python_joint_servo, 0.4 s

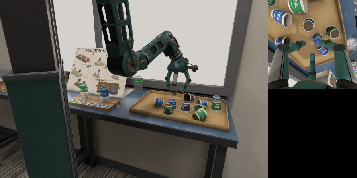R joints -29 3 109 -26 -82 -141, 417 136 97, -1 0 -100, -97 23 1, 46, tips 0 -31 152, 27 15 153, -27 16 153. Torso joints 745. Base. Camera -27 -532 356, 31 90 -31, 94 -33 -1
arm.servo_j([-0.511, 0.060, 1.901, -0.449, -1.433, -2.461])
arm.gripper.move(0.046)
arm.move_thumb(0.000, -0.031, 0.152)
arm.move_index(0.027, 0.015, 0.153)
arm.move_middle(-0.027, 0.016, 0.153)
torso.move(0.745)
base.move(0.000, 0.000, 0.000)

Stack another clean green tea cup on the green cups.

arm.servo_j([-0.321, 0.250, 1.610, -0.471, -1.339, -2.402])
